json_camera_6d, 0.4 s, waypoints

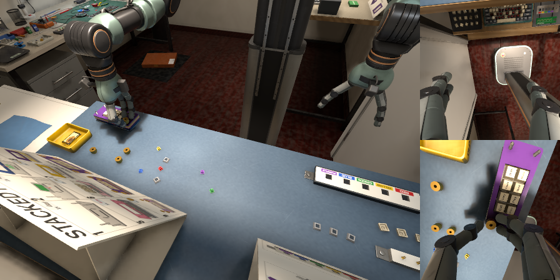R -258 -65 636, 3 66 75, 11 -75 66, 20, tips 0 -19 146, 12 18 147, -12 18 147. L 402 -83 605, 3 66 75, -87 -35 34, 126, tips 0 75 145, 12 -74 147, -12 -74 147. Base. Camera 471, -3 -67 -75
{"right": {"position": [-0.258, -0.065, 0.636], "rotation": [-0.993, -0.065, 0.097, 0.113, -0.745, 0.657], "gripper": 0.020, "thumb": [0.000, -0.019, 0.146], "index": [0.012, 0.018, 0.147], "middle": [-0.012, 0.018, 0.147]}, "left": {"position": [0.402, -0.083, 0.605], "rotation": [-0.489, 0.665, -0.565, -0.872, -0.351, 0.342], "gripper": 0.126, "thumb": [0.000, 0.075, 0.145], "index": [0.012, -0.074, 0.147], "middle": [-0.012, -0.074, 0.147]}, "base": [0.000, 0.000, 0.000]}

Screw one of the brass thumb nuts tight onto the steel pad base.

{"right": {"position": [-0.258, -0.068, 0.629], "rotation": [-0.919, 0.311, -0.242, -0.393, -0.680, 0.619], "gripper": 0.021, "thumb": [0.000, -0.020, 0.146], "index": [0.012, 0.019, 0.147], "middle": [-0.012, 0.019, 0.147]}, "left": {"position": [0.402, -0.083, 0.605], "rotation": [-0.489, 0.665, -0.565, -0.872, -0.351, 0.341], "gripper": 0.126, "thumb": [0.000, 0.075, 0.145], "index": [0.012, -0.074, 0.147], "middle": [-0.012, -0.074, 0.147]}, "base": [0.000, 0.000, 0.000]}
